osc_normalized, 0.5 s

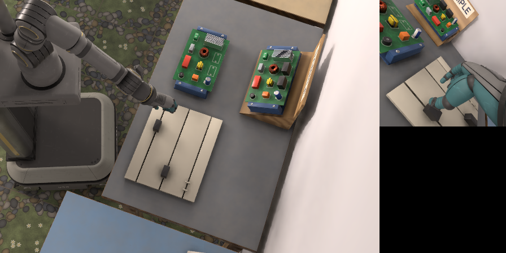R 463 -167 76, 0 0 -100, 97 -25 0, 24, tips 13 13 105, 13 65 105, 6 36 62. Base. Camera 437 -818 1687, 6 34 -94, 100 -6 4

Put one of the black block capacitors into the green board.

[-0.093, -0.137, -0.163, 0.004, -0.004, -0.103, 0.38, 0.000, 0.000, 0.000, 0.000, 0.000, 0.000, 0.000, 0.000, 0.000, 0.000, 0.000, 0.000]
